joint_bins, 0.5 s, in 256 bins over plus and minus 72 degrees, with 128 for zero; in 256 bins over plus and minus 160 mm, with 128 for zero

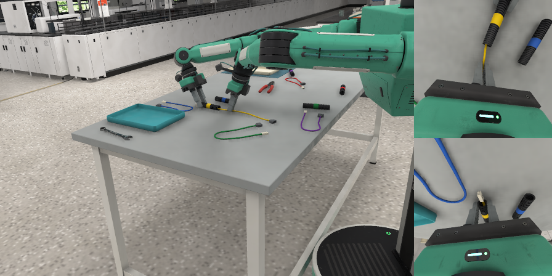R joints 84 28 -87 44 106 -101 54, 725 -282 15, -35 25 -90, -59 -81 0, 20. L joints 95 -8 -105 76 -99 66 64, 604 -207 17, 30 -14 -94, -40 -92 1, 4. Torso joints 594. Base. Camera 594 1149 466, 8 -92 -39, -100 -6 -6

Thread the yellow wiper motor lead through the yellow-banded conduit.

128 128 128 128 128 128 128 0 127 128 129 125 129 127 123 0 128 128 128 128
